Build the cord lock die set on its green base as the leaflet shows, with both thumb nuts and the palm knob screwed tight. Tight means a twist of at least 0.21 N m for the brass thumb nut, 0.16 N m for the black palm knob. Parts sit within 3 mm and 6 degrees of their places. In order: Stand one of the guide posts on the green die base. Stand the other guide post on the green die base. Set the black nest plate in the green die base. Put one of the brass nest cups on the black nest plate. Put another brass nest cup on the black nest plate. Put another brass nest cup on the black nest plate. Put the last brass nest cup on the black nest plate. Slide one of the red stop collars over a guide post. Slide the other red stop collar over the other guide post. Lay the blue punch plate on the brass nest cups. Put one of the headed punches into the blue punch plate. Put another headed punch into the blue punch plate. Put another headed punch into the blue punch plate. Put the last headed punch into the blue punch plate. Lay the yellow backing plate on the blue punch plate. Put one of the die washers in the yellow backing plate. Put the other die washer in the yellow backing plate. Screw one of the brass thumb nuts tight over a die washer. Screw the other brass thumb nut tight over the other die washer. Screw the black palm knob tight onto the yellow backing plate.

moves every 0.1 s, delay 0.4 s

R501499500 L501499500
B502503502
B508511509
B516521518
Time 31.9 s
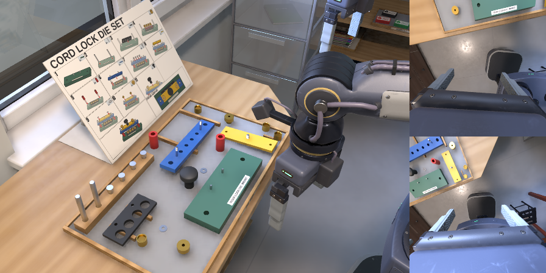C543 R576610445500600500571500571110e654563440 L539630348500600500571500571110e611558318

B523532527
B529541533
B533547538
B535551542
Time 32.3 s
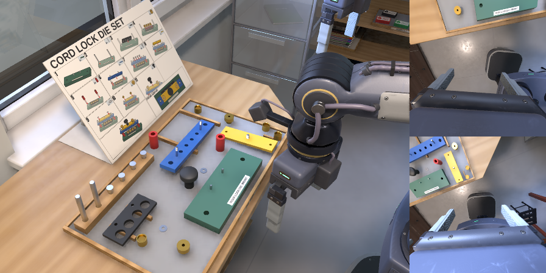C543 R570610442500600500569500573110e647563440 L535630344500600500569500572110e607558316

B537554544
B535551541
B534549540
B530544536
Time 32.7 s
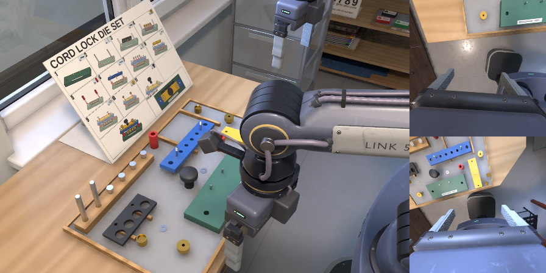C543 R539610427500600500560500580110e616563433 L515630326500600500560500580110e590558306

B525535529
R504499501 B518525521
B511514512
hold
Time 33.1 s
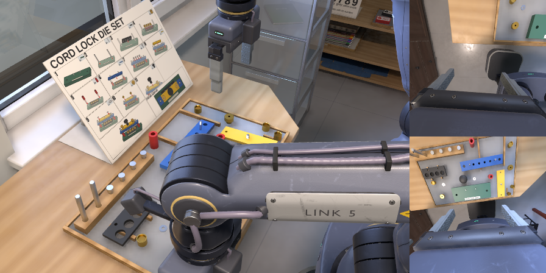C543 R508610407500600500551500586110e585563422 L496630304500600500551500586110e573558294

hold
hold
hold
R502500505 L497500504500500500460
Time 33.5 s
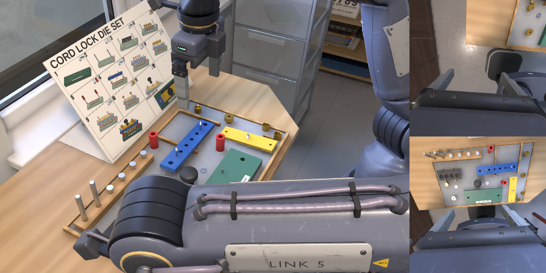C543 R499610400500600500547500588110e574563418 L491630296500600500547500588110e568558289

R505499514 L494499511500500500460
R510499531 L485498525500500500460
R513499546 L476499537
R516499558 L469499547500501500460
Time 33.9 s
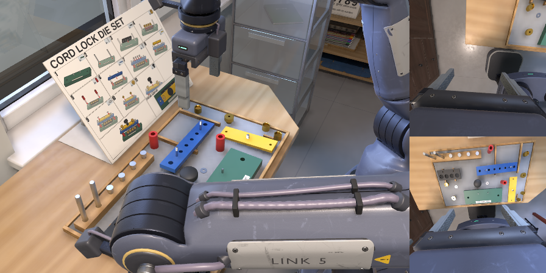C543 R499610401500600500547500588110e575563419 L491630297500600500547500588110e567558289

R518499563 L466499552500500501460
R518501563 L465499552500500501460
R519504562 L466499552500500501460
R519515564 L464500553501501500465
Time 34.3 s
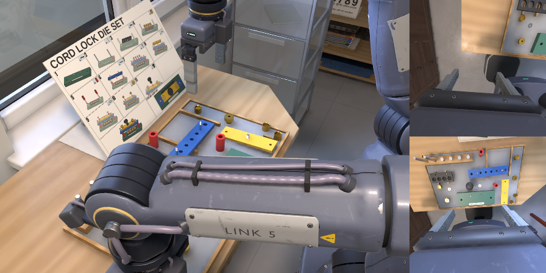C543 R504610418500600500547500588110e581561426 L481630311501600500548500588074e555558289

R518526563 L465500552
R518537564 L464501552
R518544563 L465504553500500501500
R517543558 L465514552
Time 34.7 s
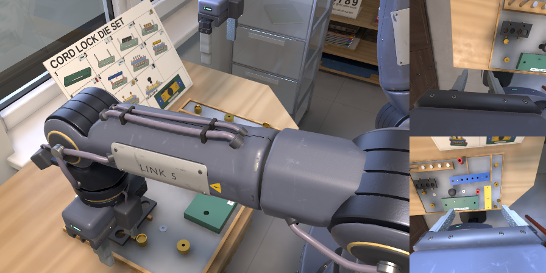C543 R511613445500600499547500588110e588562433 L466630333501600500548500588032e533561296

R515536552 L465525551
R510522536 L466536549
R506510519 L469542544
R503503507 L477541532
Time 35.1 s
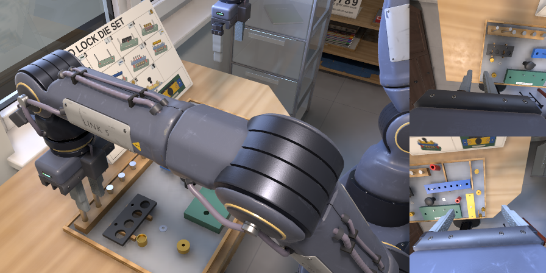C543 R518631472500600499547500588110e590565441 L450633356501600500548500588025e513570310

L486535519
L493522508
L498510501
L500503499
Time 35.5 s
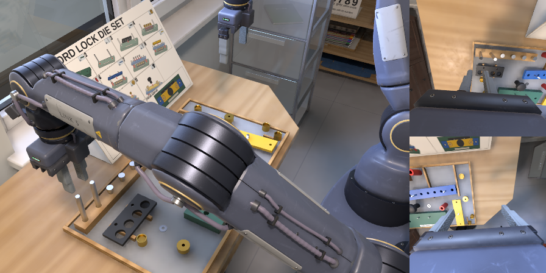C543 R521637483500600500547500588110e589567445 L437649374501600500548500588025e499584326

hold
hold
hold
hold
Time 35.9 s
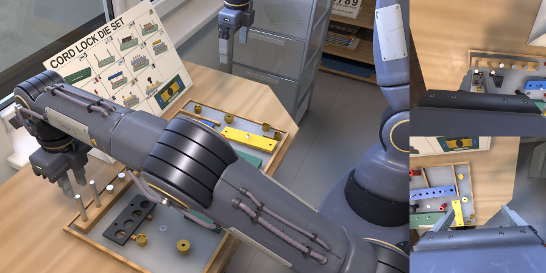C543 R521637483500600500547500588110e589567445 L435656377500600500548500588025e497587329

R501499499
R501498498 L502499498
hold
R501499499
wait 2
L500502499
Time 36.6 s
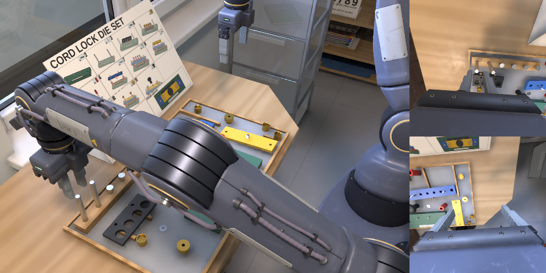C543 R521637482500600500547500588110e589567444 L436656376500600500548500588025e497586328

L500507499
L500517498
L500526499
L501532499
L501530499
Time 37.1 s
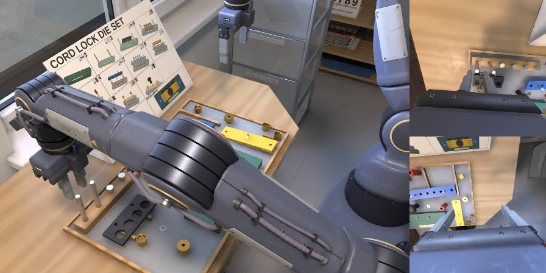C543 R521637482500600500547500588110e589567444 L435657376500600500548500588025e496587328

L501521499
L501511499
L501503500
hold
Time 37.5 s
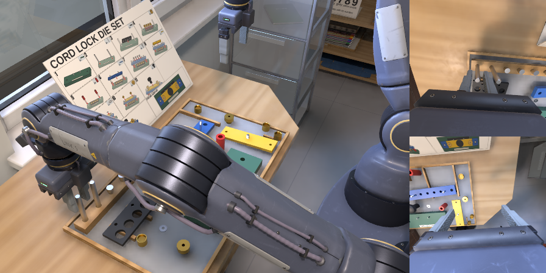C543 R521637482500600500547500588110e589567444 L435669376500600500548500588025e494590328

hold
L501499499500500500475
hold
hold
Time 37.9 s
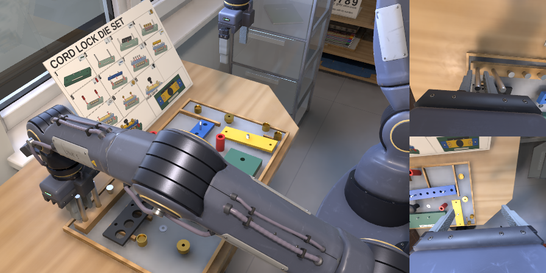C543 R521637482500600500547500588110e589567444 L435673376500600500548500588025e494591329

hold
hold
hold
hold
hold
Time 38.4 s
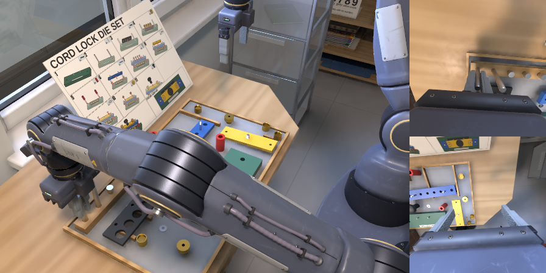C543 R521637482500600500547500588110e589567444 L435673376500600500548500588011e494591328

L501492500
L501483500
L500469500
L502461500e506492497
L512469500
L524483500
L542494502
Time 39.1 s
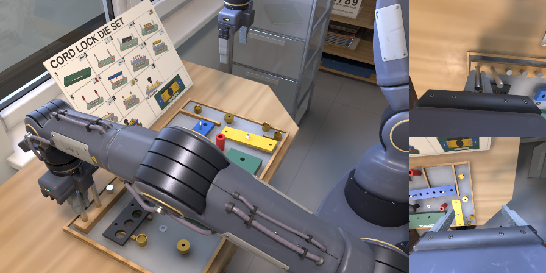C543 R521637482500600500547500588110e589567444 L435666376500600500548500588011e495589328

L557497503
L566499503
L569499504
L568499504
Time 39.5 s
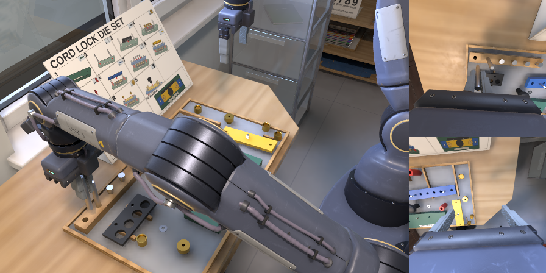C543 R521637482500600500547500588110e589567444 L445657377500600500548500588011e501581324

L569499503
L568499503
L562500503
L549504502
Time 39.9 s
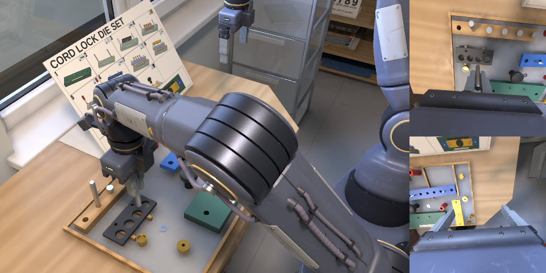C543 R521637482500600500547500588110e589567445 L473657378500600500548500588011e514569318

L533508502
L516511501
L505510500500501500500
L501506499
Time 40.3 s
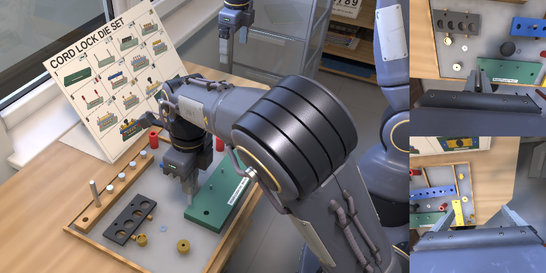C543 R521637482500600500547500588110e589567445 L498658379500600500548500588011e524563315

hold
hold
hold
L500499500
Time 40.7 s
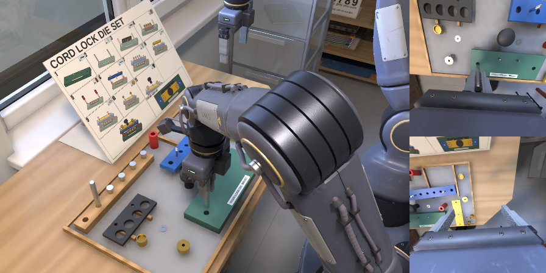C543 R521637482500600500547500588110e589567445 L502662380500600500549500587011e523563316

hold
L499500500
hold
L500499500
R501499499
hold
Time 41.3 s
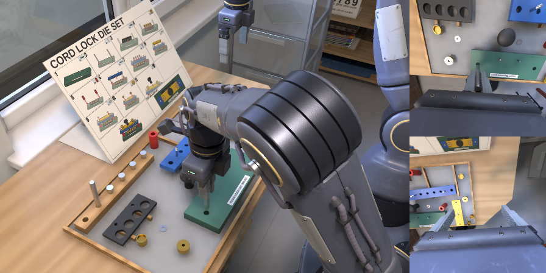C543 R521637482500600500547500588110e589567445 L502662380500600500549500587011e523563316

L501500499
L501504499
L502508499500499500500
L501509499
L501509499
L501508499
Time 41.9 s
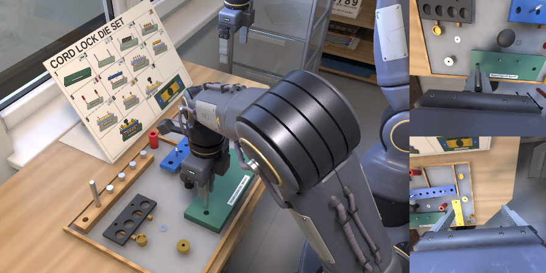C543 R521637482500600500547500588110e589567445 L502663380500600500549500587011e523563317

L501507499
L501507499e493504501
L501508500e493504502
L500506500
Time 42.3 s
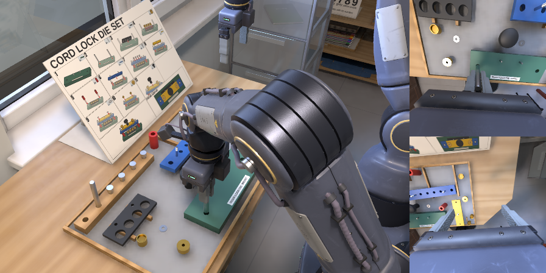C543 R521637482500600500547500588110e589567445 L502667380500600500548500588011e521564319

L500504500
hold
hold
L501500499501500500514
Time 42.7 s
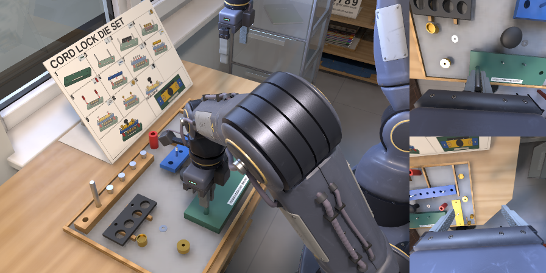C543 R521637482500600500547500588110e589567445 L502670380500600500548500588011e519565320

L501500499501500500511
hold
hold
hold
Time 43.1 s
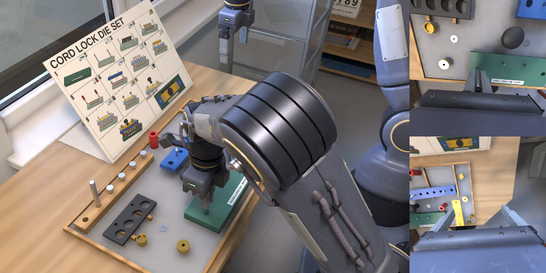C543 R521637482500600500547500588110e589567445 L502671380500600500548500588011e519566320

hold
L500498500
L500492500
L501484499
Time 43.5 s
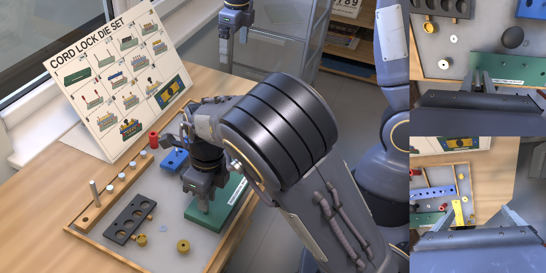C543 R521637482500600500547500588110e589567445 L502671380500600500548500588022e519566319

L501468499
L500455500500500500503
L495457500
L486468500
L468483502
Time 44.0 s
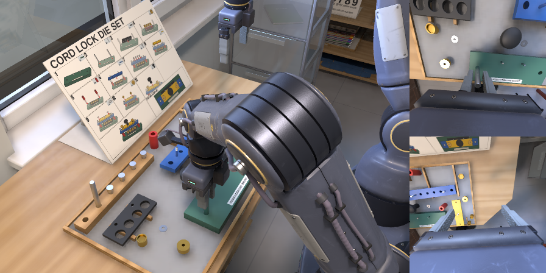C543 R521637482500600500547500588110e589567445 L502667380500600500548500588022e522564316

L451494503
L441500504
L437500505
L434500505
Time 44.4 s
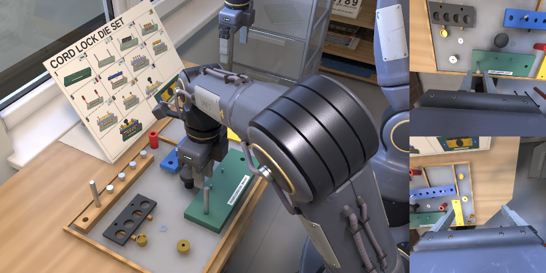C543 R521637482500600500547500588110e589567445 L498650381500600501548499587025e524563314

L435500505
L436500505
L440501505
L455505503
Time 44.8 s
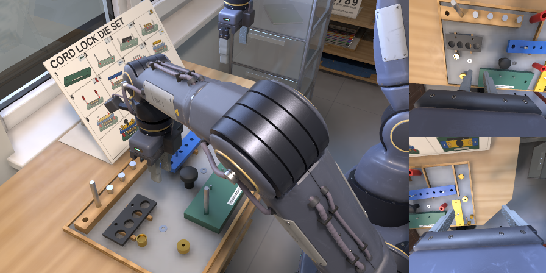C543 R521637482500600500547500588110e589567445 L472650383501600500548499588025e512570321

L472509502
L487511501
L497510500
L500506499
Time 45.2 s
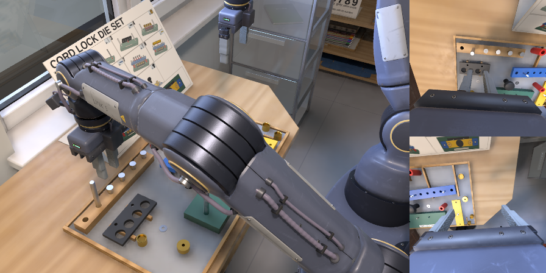C543 R521637482500600500547500588110e589567444 L446650385501600500548499588025e500583331

hold
hold
hold
L501499500
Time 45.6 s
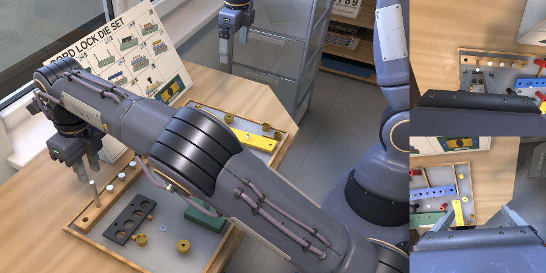C543 R521637482500600500547500588110e589567444 L441655385500600500548500588025e498586333

hold
L502499500
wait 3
L501503499
L501508499
L500518499
L500527499e492510499
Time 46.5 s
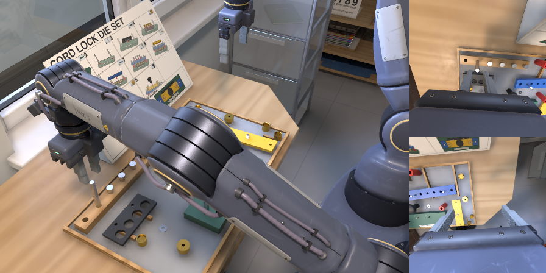C543 R521637482500600500547500588110e589567444 L441655386500600500548500588025e498586333

L500532499
L501531499
L501522499
L501512499
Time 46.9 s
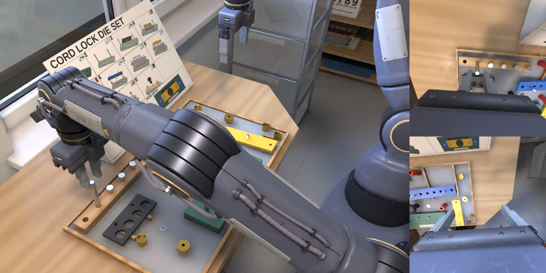C543 R521637482500600500547500588110e589567444 L441662386500600500548500588025e497588333

L501504499
hold
hold
L501499500500500500475
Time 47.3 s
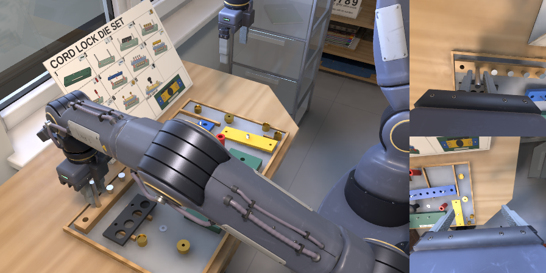C543 R521637482500600500547500588110e589567444 L441672385500600500548500588025e495591333

hold
hold
hold
hold
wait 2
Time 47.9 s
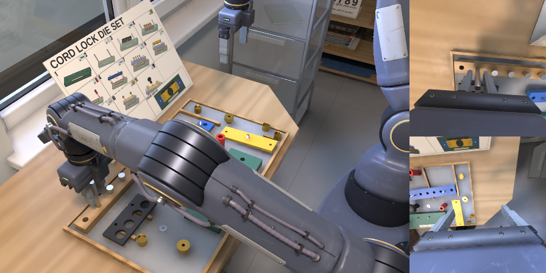C543 R521637482500600500547500588110e589567444 L441673385500600500548500588025e494591333

hold
L500492500
L500483500
L501469499
L502461500
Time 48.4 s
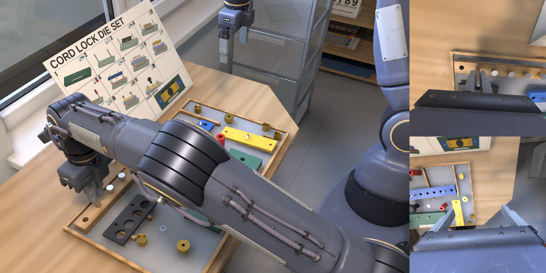C543 R521637482500600500547500588110e589567444 L441673385500600500548500588011e494591333

L510468503
L520481508
L535492514
L550497520
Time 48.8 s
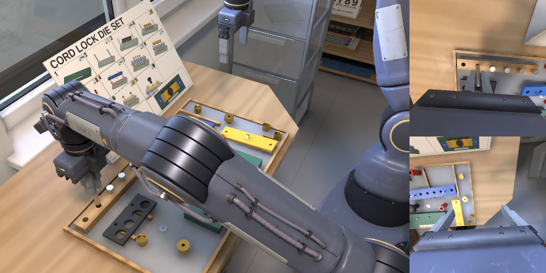C543 R521637482500600500547500588110e589567444 L441661386500600500548500588011e497587332

L560499524
L562499526
L560499525e516487507
L561499525e515489508
